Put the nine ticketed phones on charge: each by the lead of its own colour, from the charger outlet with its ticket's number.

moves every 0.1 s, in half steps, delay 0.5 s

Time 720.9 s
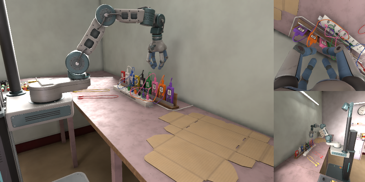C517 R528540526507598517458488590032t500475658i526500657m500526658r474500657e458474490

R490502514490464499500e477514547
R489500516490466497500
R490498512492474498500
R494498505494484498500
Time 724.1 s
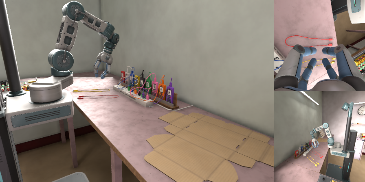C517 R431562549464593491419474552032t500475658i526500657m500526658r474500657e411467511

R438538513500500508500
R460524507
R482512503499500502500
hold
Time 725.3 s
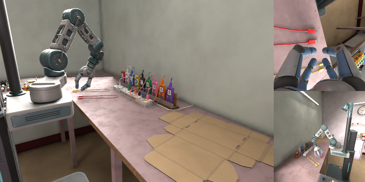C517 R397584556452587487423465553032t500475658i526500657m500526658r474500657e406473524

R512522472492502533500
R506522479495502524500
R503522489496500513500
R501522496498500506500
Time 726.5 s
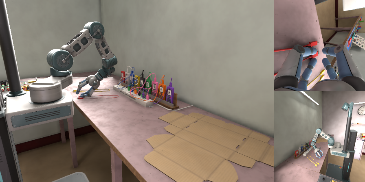C517 R399593547425564483440446559030t500476657i526500657m500526658r476500657e433490531

Rt500498501r497500501
Ri495500500m500495500
Rr498500501
Rt500501500i496500498m500496498r503500499
Ri497500498
Rt500501500i497500498m500497498
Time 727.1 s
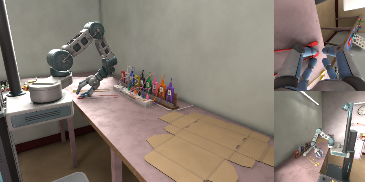C517 R399593547425564483440446559029t500477656i525500657m500525658r477500656e433490531

hold
hold
R500498500
R500492500
R501484496
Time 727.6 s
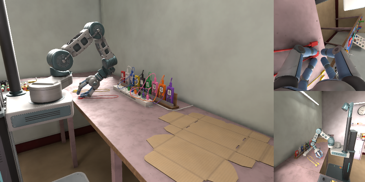C517 R399593547426564483440446559022t500478656i519500656m500519656r478500656e433490531

R503480489t500502499
R508484475499504502500
R512492462
R512500460500504500500e505490476
R508506467e501498484
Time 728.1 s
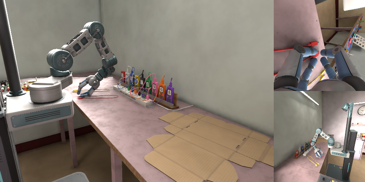C517 R399593547426565483440446559021t500477657i517500655m500518656r478500656e433489531

R504512480500502500500
R502516492
R502514499
R499512502
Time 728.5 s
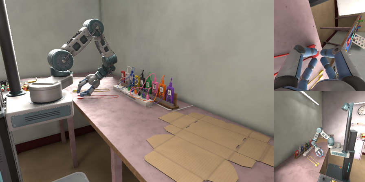C517 R400590543425564484441446560021t500478656i517500655m500518656r478500656e433486527

hold
hold
R500502500
hold
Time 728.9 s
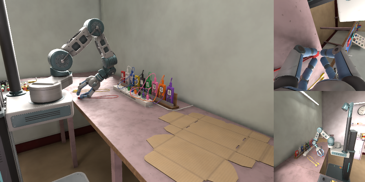C517 R402592538424564486443445561020t500478656i517500655m500518656r478500656e434486524

Rt500503499i495500498m500495498r507500498
Rt500513493i481500489m500481489r521500489
R499500502t500524486i467500476m500467476r536500476
R500492500499500496500t500529481i465500471m500465471r542500468
R500478500500500492500t500523486i474500480m500474480r536500475
R501462502503498484500t500518491i482500488m500481488r528500483
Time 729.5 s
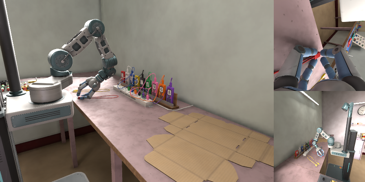C517 R402593538425564486442446561020t500478656i517500655m500518656r478500656e435487525

R506454508504496478500t500512495i489500494m500489494r521500489
R518456516506494473500t500512494i489500493m500488493
R530464524508492467500
R537470530508490465500i488500493m500488493r521500489
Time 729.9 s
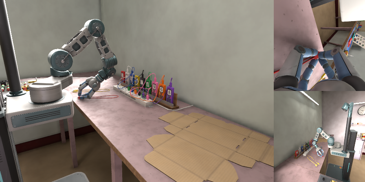C517 R402593538425565486442446561009t500481655i508500651m500509651r480500655e434486525

R540474533509490463500t500512495i490500494m500490494r519500490
R542476534509490463500
R545476532511490464500t500513494i487500492m500487492r522500488
R545476532511490464500
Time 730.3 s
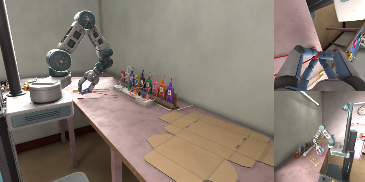C517 R404584540437576487433454558010t500480655i509500652m500509652r480500656e421475520

R545478530512490462500t500517491i483500489m500483488r527500484
R543480530513490462500t500520489i479500485m500479485r531500480
R543484530513488462500t500522486i475500481m500475481r535500476
R545494530513488464500t500525484i472500477m500472477r538500472
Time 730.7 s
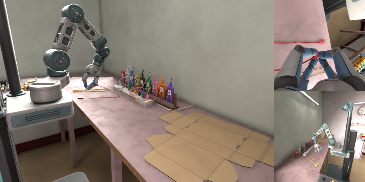C517 R413579546460591489419471550011t500480656i509500652m500510652r480500656e407468516

R545502532515490465500t500527482i469500473m500469473r541500467
R547508531515490463500
R548510529515490463500t500526483e479502508
R547512531517490463500
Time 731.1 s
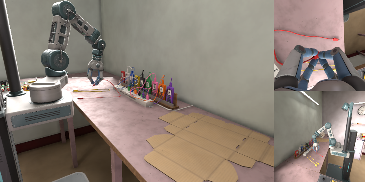C517 R423574553486599495410490542010t500480655i509500652m500509652r480500656e397465512

R547514531519490464500
R550514530519490466500
R550516530519490466500
R547516531521490467500
